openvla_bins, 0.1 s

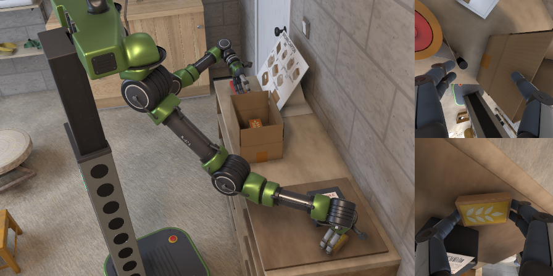R 428 341 1390, -4 71 71, -72 47 -51, 78, tips 0 -47 145, 12 49 147, -12 49 147. L 177 -215 1954, 34 92 21, 27 12 -95, 99, tips 0 59 145, 12 -58 146, -12 -58 147. Base. Camera 1193, -8 -79 -61

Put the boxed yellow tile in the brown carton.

126 116 116 128 127 128 128 128 126 128 128 129 128 128 130 128 128 128 128 128 128 128 201 128 128 128 128 128 128 128 128 128 128 128 128
